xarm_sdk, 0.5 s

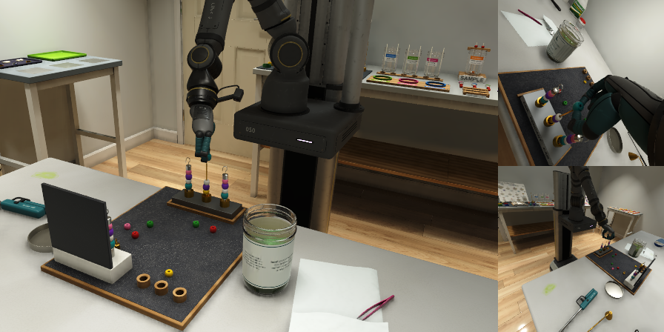R 459 -6 866, 4 2 -100, 89 45 5, 5, tips 15 25 90, 15 49 91, 6 36 57. Base. Camera 1122 429 1201, -82 -41 -40, -46 89 4
arm.set_servo_cartesian([458.9, -5.6, 866.1, 177.1, 0.0, 116.9])
arm.set_gripper_position(51)
arm.move_thumb(14.8, 25.5, 90.4)
arm.move_index(15.2, 49.3, 91.5)
arm.move_middle(5.7, 36.4, 57.4)
base.move(0.0, 0.0, 0.0)

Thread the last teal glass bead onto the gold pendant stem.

arm.set_servo_cartesian([459.8, -6.3, 826.0, 177.1, 0.0, 116.9])
arm.set_gripper_position(41)
base.move(0.1, 0.0, 0.0)
